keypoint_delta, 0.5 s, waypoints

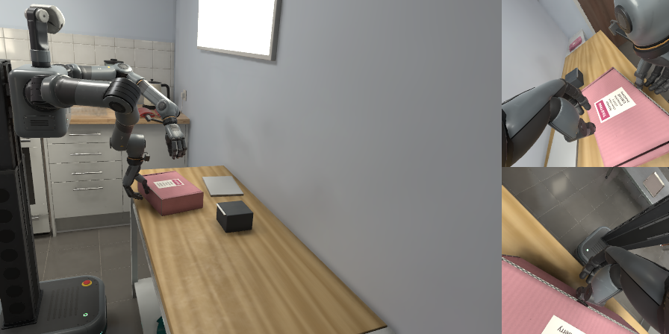R -404 630 1399, 48 83 29, -70 56 -44, 16, tips 17 31 123, 25 63 125, 6 63 124, -14 64 121. L -309 491 1546, 4 100 -2, -61 4 79, 26, tips 17 -25 124, 25 -68 125, 6 -68 124, -14 -68 121. Base. Camera 1478, 3 32 95, 100 -9 0

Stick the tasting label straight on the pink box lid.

R500500500497503498503498502t500500500i500500500m500500500r500500500 L479467528467494523490506511t500508500i501493500m500492500r499492500 B500500500
